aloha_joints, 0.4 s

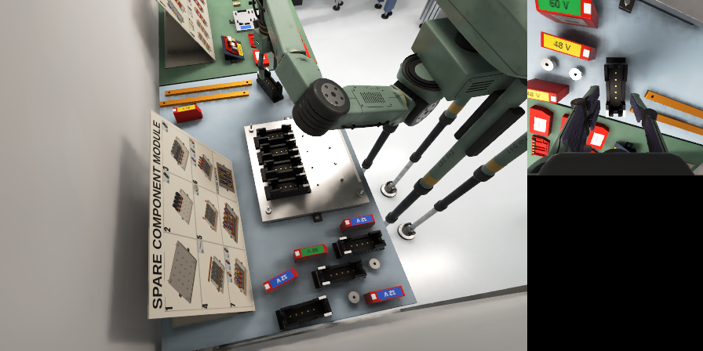R joints -23 112 75 108 64 96 -18, 580 -258 946, 0 0 -100, 95 33 -1, 50. Torso joints 576. Base. Camera 734 491 1596, -8 -48 -87, -98 19 -2
[-0.405, 1.953, 1.313, 1.884, 1.121, 1.676, -0.316, 0.42, 0.576, 0.000, 0.000, 0.000]

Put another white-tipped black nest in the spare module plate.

[-0.402, 1.934, 1.353, 1.911, 1.160, 1.647, -0.325, 0.42, 0.576, 0.000, 0.000, 0.000]
